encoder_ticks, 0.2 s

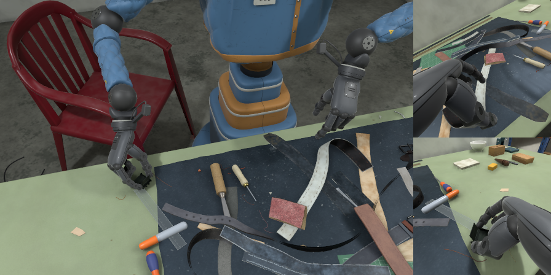R joints -6 54 0 99 33 -41 83, 502 -492 24, 41 42 -81, 62 -78 -9, 17, tips 17 23 124, 25 66 125, 6 45 64, -13 42 57. L joints 93 27 -109 107 45 -48 95, 501 -6 115, -13 -31 -94, -97 23 6, 44, tips 17 -5 123, 27 -88 125, 6 -43 75, -13 -40 66. Torso joints 332. Camera 1084 -437 813, -65 14 -75, 23 97 -2
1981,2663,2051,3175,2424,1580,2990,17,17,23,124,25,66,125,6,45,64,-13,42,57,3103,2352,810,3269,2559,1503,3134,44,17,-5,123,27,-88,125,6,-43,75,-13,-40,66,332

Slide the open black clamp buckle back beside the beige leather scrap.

2082,2679,1994,3059,2496,1609,2922,2,19,34,122,24,55,122,6,45,63,-13,41,58,3103,2352,810,3270,2559,1503,3134,44,17,-4,124,28,-87,125,6,-43,76,-13,-40,66,332
